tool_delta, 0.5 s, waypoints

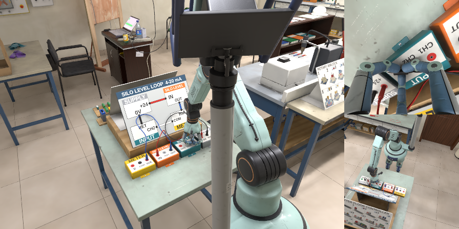R 91 859 1037, 1 100 -1, -78 1 62, 11, tips 0 -13 131, 11 3 130, -13 8 132. Base. Camera 907, -1 54 84, 100 2 0

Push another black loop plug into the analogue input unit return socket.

R501497503500500500513t500493501i507508502m497501500 B500500500
